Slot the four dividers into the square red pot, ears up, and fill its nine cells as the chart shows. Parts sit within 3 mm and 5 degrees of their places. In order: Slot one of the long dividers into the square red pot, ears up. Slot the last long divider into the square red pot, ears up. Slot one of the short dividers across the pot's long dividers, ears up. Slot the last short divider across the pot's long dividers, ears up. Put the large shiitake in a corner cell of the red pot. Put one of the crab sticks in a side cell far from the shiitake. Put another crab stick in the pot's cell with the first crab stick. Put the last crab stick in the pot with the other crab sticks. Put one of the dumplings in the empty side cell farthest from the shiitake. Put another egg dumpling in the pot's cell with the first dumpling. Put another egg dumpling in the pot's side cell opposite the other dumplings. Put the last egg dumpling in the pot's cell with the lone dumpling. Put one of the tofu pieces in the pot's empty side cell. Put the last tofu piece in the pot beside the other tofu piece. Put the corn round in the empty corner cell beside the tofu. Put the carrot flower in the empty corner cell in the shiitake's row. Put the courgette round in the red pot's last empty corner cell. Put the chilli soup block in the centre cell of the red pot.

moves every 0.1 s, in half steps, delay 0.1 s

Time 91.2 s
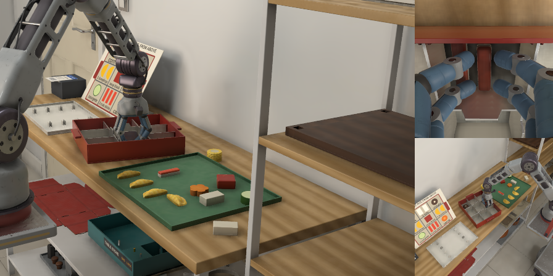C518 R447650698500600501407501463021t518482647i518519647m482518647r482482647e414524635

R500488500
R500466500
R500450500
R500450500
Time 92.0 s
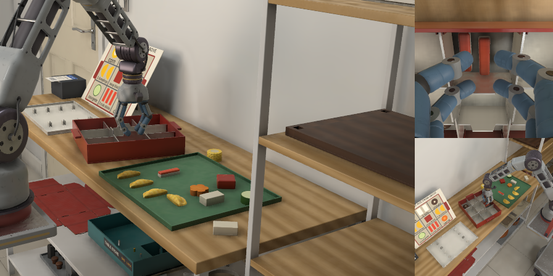C518 R447640698501600501407501463022t518481647i518519647m482518647r482482647e412520630

hold
Rt500498500i500501500m500502500r500498500
Rt500495500i500505500m500506500r500494500
Rt500492500i500508500m500509500r500491500
Rt500490500i500511500m500511500r500489500
Rt500489500i500511500m500511500r500489500
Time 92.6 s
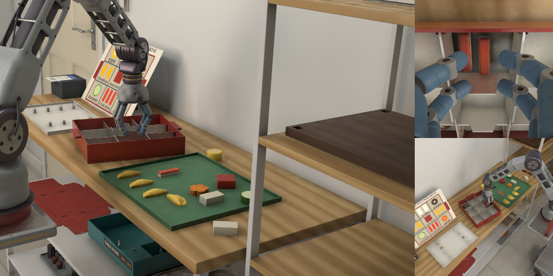C518 R447640698500600501407501463034t518475647i518525647m482525647r482475647e412520630

Rt500489500i500512500m500511500r500489500
Rt500489500i500512500m500511500r500489500
Rt500489500i500512500m500512500r500488500
Rt500489500i500511500m500512500r500488500
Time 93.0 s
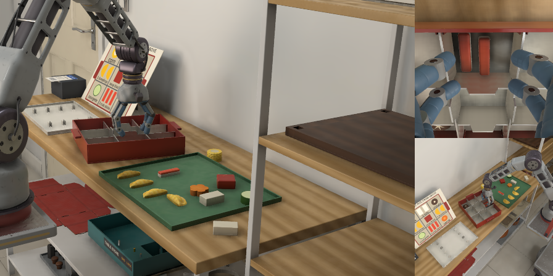C518 R447640698500600501407501463066t518459647i518541647m482540647r482460647e412520630

Rt500489500i500511500m500512500r500488500
Rt500489500i500511500m500511500r500488500
Rt500489500i500512500m500511500r500489500
Rt500490499i500512499m500511499r500489499
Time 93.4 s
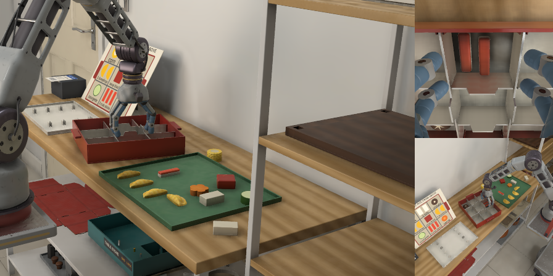C518 R447640698500600501407501463094t518444647i518555647m482554647r482445647e412520630

Rt500489499i500511499m500512499r500489499
Rt500491500i500511500m500512500r500488500
R493496498498500507500t500492501i500511500m500511500r500488500
R483490496494500516500t500493500i500508500m500508500r500492500
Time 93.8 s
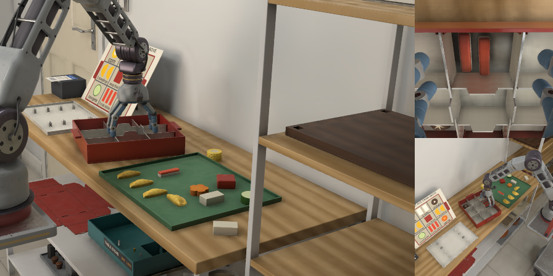C518 R447639698499600500407499462122t518432647i518570647m482570647r482430647e412520630

R478486495491500521500t500494500
R476484496491502523500
R476486496490502523500t500499500
R476486496490500523500
